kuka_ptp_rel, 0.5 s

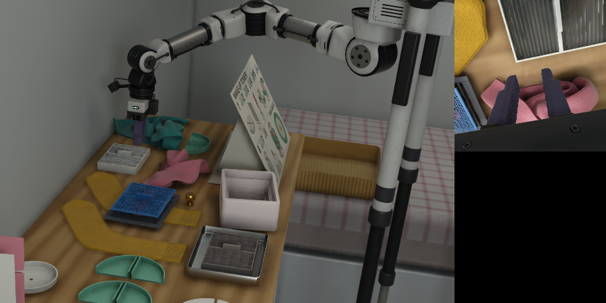R joints 16 95 -107 81 -81 74 -134, 785 227 100, 0 1 -100, 28 -96 -1, 28. Torso joints 674. Base. Camera -194 1901 870, 36 -85 -38, -90 -42 8

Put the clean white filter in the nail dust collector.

PTP_REL {A1 -0.13, A2 -1.70, A3 0.21, A4 -9.75, A5 0.96, A6 1.23, A7 -9.39}
